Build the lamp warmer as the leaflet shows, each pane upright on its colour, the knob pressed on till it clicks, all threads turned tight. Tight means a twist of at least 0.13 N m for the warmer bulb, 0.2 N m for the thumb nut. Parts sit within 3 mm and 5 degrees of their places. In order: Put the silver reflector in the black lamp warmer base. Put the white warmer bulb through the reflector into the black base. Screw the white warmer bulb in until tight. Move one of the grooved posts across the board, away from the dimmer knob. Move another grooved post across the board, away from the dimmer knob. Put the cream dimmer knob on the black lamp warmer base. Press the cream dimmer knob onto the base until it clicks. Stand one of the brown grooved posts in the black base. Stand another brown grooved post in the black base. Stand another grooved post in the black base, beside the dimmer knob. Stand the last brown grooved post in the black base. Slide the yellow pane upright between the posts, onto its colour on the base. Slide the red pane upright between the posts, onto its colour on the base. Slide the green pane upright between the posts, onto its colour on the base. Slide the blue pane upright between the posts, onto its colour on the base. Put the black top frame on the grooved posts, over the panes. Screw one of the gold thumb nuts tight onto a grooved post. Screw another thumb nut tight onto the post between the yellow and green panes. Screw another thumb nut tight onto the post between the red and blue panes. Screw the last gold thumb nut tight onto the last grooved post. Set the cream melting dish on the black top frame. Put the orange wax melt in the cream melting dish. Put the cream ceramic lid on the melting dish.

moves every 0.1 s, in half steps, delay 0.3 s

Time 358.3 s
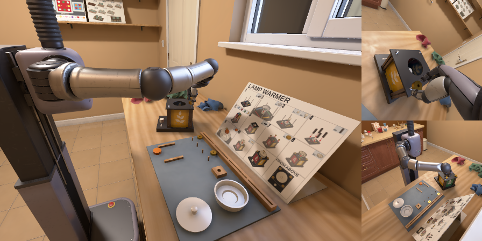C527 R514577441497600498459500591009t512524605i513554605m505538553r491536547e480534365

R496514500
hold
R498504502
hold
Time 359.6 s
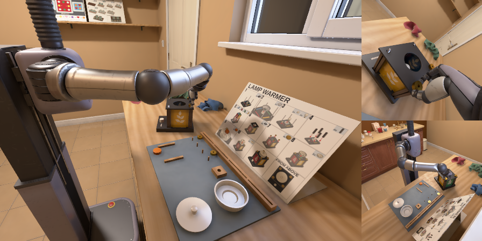C527 R514580441496600499493500600009t511524604i513555605m505538553r491536547e479534357

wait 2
R498500502500504500500t502510497i502490497
R498500502500506498500t499500500i500499500
R504498502500504496500t500499500i500502500
R510496499499498492500t500498500i500503500
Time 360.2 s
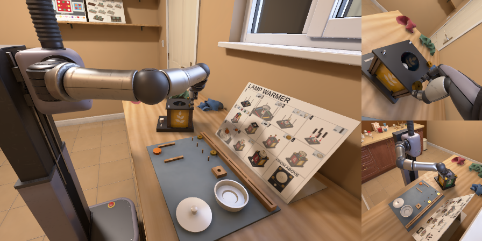C527 R514580441496600500498500600009t511524604i513554605m505538553r491536547e479533356

R518494495t500497500i500503500
R524494496t501492500i500507500m500499502r500499502
R519496519m500500505r500499504
R505498544m500500505r500498505
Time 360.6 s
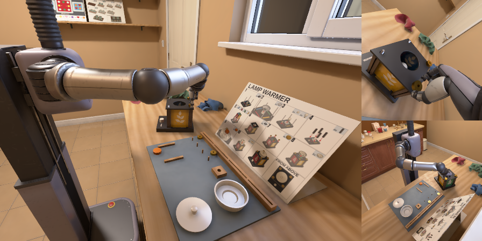C527 R516580440499600499499501600013t511522605i513558605m505538553r491536547e479533355

R465500545t501498500m500500505r500499505
R432500523m500500504r500500504e497494482
R432498471m500499504r500500503
R453496433t507504500
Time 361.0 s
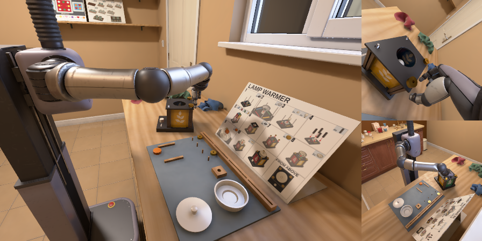C527 R518580443500600500498500600023t512515605i513564605m505537558r491534552e480532360

R511496437t508508500
R562498465t502503500
R568502525
R543502565500500500500t499499500e515506575
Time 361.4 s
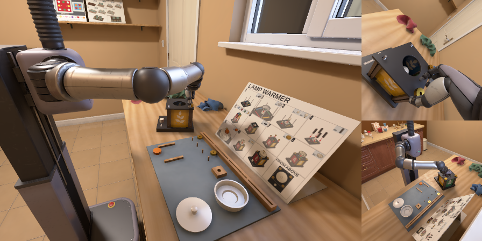C527 R510579439500600500499500600024t512513604i513564605m505536562r491534555e478532350

R481502568i499495499e509502545
R431498537e500496496
R426496479i500499500
R453496435i500501500
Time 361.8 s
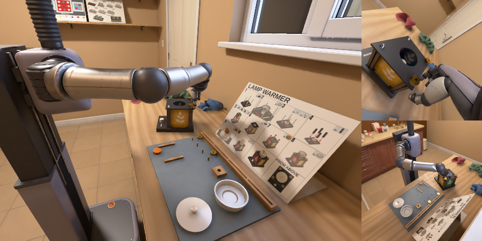C527 R519580442499600500498500600023t513515604i513565605m505536562r491534555e480533359

R513496437t507507500
R564498465t502503500
R566500525
R541500567t499500500i499496500e516504577
